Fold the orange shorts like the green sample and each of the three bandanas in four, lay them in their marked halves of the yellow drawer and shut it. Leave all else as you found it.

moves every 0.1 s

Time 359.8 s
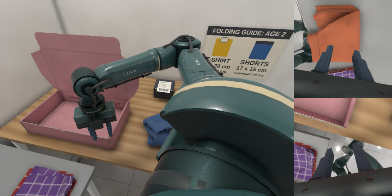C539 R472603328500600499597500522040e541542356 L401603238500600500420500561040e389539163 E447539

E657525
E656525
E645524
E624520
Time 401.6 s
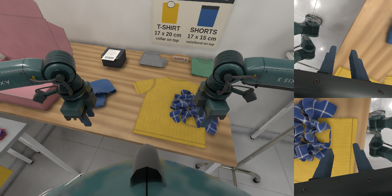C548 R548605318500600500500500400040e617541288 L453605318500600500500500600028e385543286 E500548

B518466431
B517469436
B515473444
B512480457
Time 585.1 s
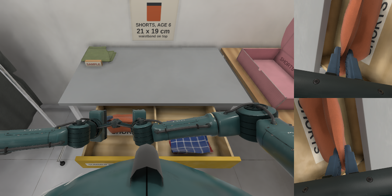C548 R489635339481570569500430571009e572580301 L462636339519569569500571429012e386569277 E500548

hold
hold
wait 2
R500500499 L499500498
R501500497 L499500496
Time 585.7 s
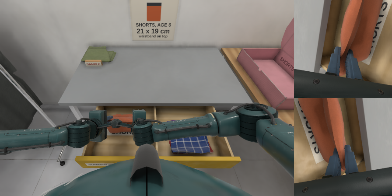C548 R489635339481570569500430571009e572580301 L462636339520569569500571429012e386569277 E500548

R500501494 L500501494
R500501492e501499501 L500501492499499500500
R500502491499500500500 L499501491
R500501491 L499502490499500501500
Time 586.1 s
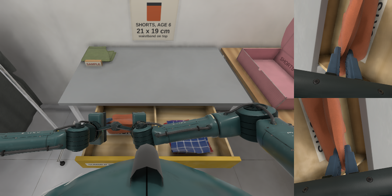C548 R489636336481570569500430571009e572580301 L462636336519570569501570429012e385570276 E500548

R501502490499500500500 L499502490499500501500
R501503490 L500502491499500500500
R501503491499500500500 L500503491499500500500
R500503491 L499503490499500500500
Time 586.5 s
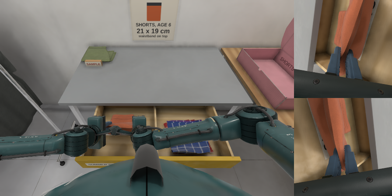C548 R489637332481571568500431572009e573581300 L462637332519571568500569428012e384570274 E500548

R500503491498500500500 L499503490498500500500
R500504491496500500500 L500503491496500500500
R501504492495500500500 L500504491495500500500
R501505491495500500500 L500504492495500500500
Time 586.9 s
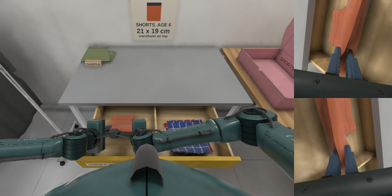C548 R489638328481574564500435576009e573582299 L462639328519574564500565424012e384570274 E500548

R500505491494500500500 L500505491494500500500
R500505492494500500500 L499506491494500500500e500496503
R500506492494500500500 L499506492494500500500
R500507492494500500500 L500506493494500500500
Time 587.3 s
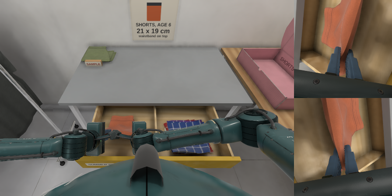C548 R489640325480579557500441581009e573583299 L462641324519579558500559419012e384569274 E500548

R500506493494500500500 L500507493494500500500
R501506493494500500500 L500507492493500500500
R501507493493500500500 L500507492493499500500
R500508493492500500500 L500507493493500500500
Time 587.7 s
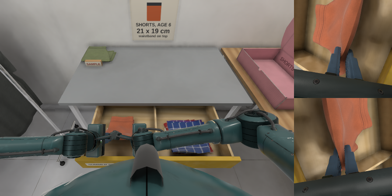C548 R489643322480584550500449586009e574583298 L462644321519585550500551414012e384569275 E500548

R500508493492500500500 L500507494493500500500
R500508493493500500500 L500507494492500500500
R501508494493500500500 L500508494492500500500
R500508495492500500500 L500508494492500500500
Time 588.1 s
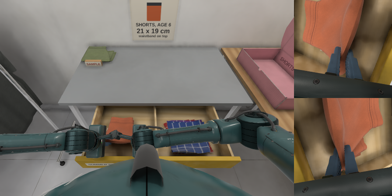C548 R489647319480589540500459591009e574584298 L462647318519590540500541409012e385568277 E500548

R500508495492500500500e499498502 L500508495492500500500
R500507495492500500500 L500508496492500500500
R500507496492500500500 L500508496492500500500
R500508497493500500500 L500508496493500500500
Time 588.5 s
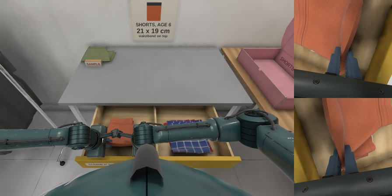C548 R489650317481593531500469595009e573583298 L462650317519593531500531405012e386568279 E500548

R500507497493500500500 L500507496493500500505
R501506497493500500500 L500506497493500500500
R501505498495500500500 L500504499495500500500
R500504499496500500500 L500503499497500500500
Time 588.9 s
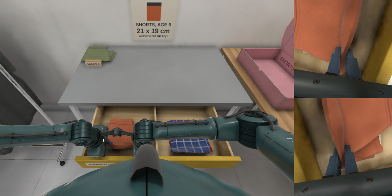C548 R489653316481596521500479598009e573584298 L462653315519596520500521402011e388568281 E500548

R500502499 L500502499498500500500
hold
hold
hold
hold
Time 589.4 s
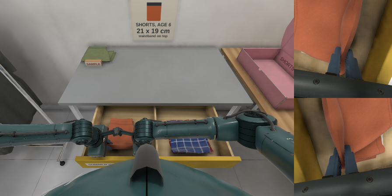C548 R489653315480596519500481598009e573584298 L462654315519596519500519402011e388568281 E500548

R500500500500500500524 L499500500500500500521
hold
L500500500
hold
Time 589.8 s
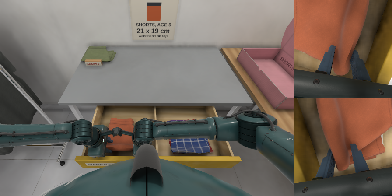C548 R489653315480596519500481598033e573584298 L462654315519596519500519402032e388568281 E500548

hold
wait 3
R500500500499500500500 L500500499499500500500
R500500499497500500500 L500500499497500500500
R500499498495500500500 L500500498495500499500
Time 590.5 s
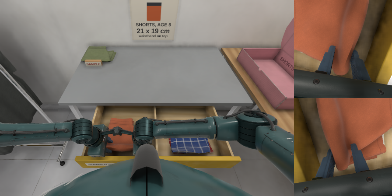C548 R489653315480597516500484599033e573584298 L462654315519597516500516401032e388568281 E500548

R500499497494500499500 L501500497494500499500
R500499495494500499500 L500499495494500500500e503495506
R499499494493500500500 L500499495493500500500
R500498494493501500500 L500498494493500500500
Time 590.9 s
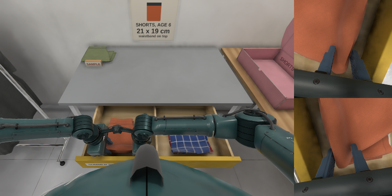C548 R489653313481598507499493600033e572583298 L462654313519598507500507400032e389566283 E500548

R500496495493501500500 L500496494493500500500
R500492497 L500492497
R500490499 L500490499
R500488500 L500488499
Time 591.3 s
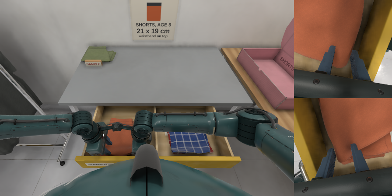C548 R489650312481598502500498600033e572583299 L462650311519598502500502400032e388564284 E500548

R500486501 L500486500
R500485500 L500485500
R500486500501500500500 L500486500501500500500
R500487500 L500487500
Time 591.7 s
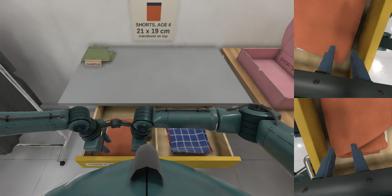C548 R489643312481598503500497600033e573580300 L462644311519598503500503400032e387562283 E500548

R499487500502500500500 L500488501502500500500
R499487500 L501488500502500500500
R500487501502500500500 L500487500502500500500
R500488501502500500500 L500487501502500500500
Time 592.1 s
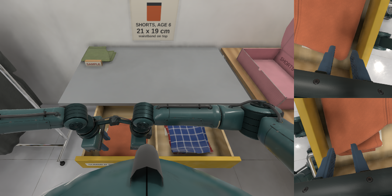C548 R489638312481598506500494600033e574578301 L462639312519598506500506400032e385560282 E500548

R500488501502500500500e501492505 L500487502502500500500
R500487501502500500500 L500487501502500500500
R500487501502500500500 L500488501502500500500
R499488501 L500488501
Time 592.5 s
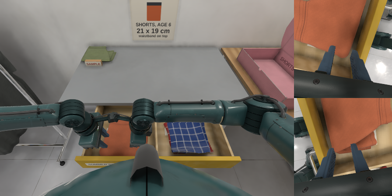C548 R489632313481598509500491600033e574575303 L462633312519598509500509400032e384558282 E500548

R500489501501500500500 L500489501502500500500
R500492501501500500500 L500491501
R500494501501500500500 L500494500
hold
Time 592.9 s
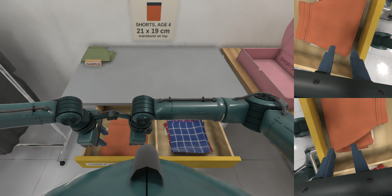C548 R489629313481598510500490600033e574574304 L462630312519598510501510401032e383556281 E500548

hold
R500500500
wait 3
R503500496501500499495 L497498501
R506500491 L493496501
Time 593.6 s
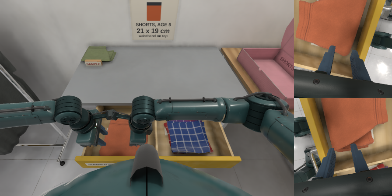C548 R489629312482598511500489599028e574574304 L461629313519598510501510401032e383556281 E500548

R511500485500500498500 L488493501
R514500481500500497500 L484491501
R516500479501500496500 L482490501e488488486
R517501478501500496500 L480489501e488486485
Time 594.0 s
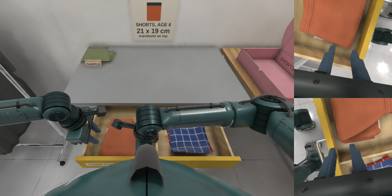C548 R496629304486598512500488599028e578574303 L454626313519598510501510401032e379552276 E500548

R518501478501501496500 L479489501
R518501478501501496500 L478489501
R518501480500500496500 L478489501502500500500
R518503481500500496500 L478489501503500500500
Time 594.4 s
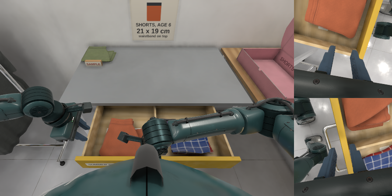C548 R503629295491599513499487599028e582575301 L445621313519597512501512401032e374548268 E500548

R518507482501501496500 L478490501504501500500
R518512483501501495500 L478490501504501500500
R517515484500500496500 L478490500505500500500
R516516486500500496500 L480491500505500501500
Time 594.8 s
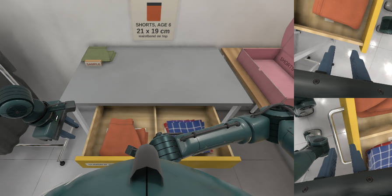C548 R511635288497599514500486599028e585578298 L436617314519596518500518402032e370545258 E500548

R512514490501500497500 L484493501
R508510494 L489496501502500500500
R505506497500500499500 L494498500
hold
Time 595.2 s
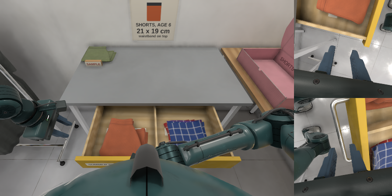C548 R514638286500599515499485599028e587579296 L432615314519596521500521402032e368543252 E500548

L500500500
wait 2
R500502500
R500505500
R500509500
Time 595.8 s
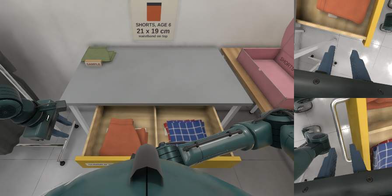C548 R514639286500599514499486599028e587580296 L432615314519596521500521402032e368543252 E500548

R500511501
R500513501
R500514501500501500500
R500515501
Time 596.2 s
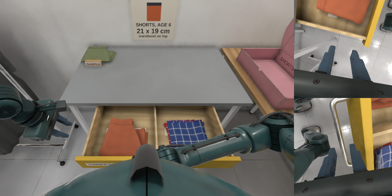C548 R514644286500599514499486599028e587582295 L432615314519596521500521402032e368543252 E500548

R500515501
R500514501
R500514502e499502500
R500514501
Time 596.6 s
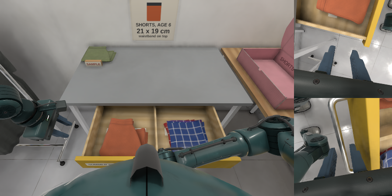C548 R514651286500599514500486599028e586583294 L432615314519596521500521402032e368543252 E500548

R500512501
R500509500
R500507500
hold
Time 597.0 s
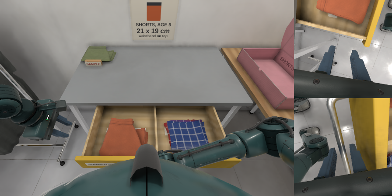C548 R514655287500599514500486599028e586585293 L432615314519596521500521402032e368543252 E500548

R500501500
hold
hold
R500500500499500500495
hold
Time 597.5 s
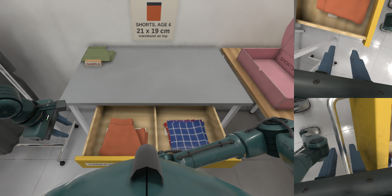C548 R514655287500599514500486599023e586585293 L432615314519596521500521402032e368543252 E500548

R500500501500500500495
hold
R500500500500500500495
hold
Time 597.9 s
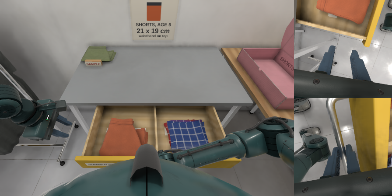C548 R514655287500599514500486599013e586584293 L432615314519596521500521402032e368543252 E500548

R500500499500500500496
hold
R500500499500500500497
R500500499500500500505
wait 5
R500500501
R500500504501500500500
R500500510502500500500
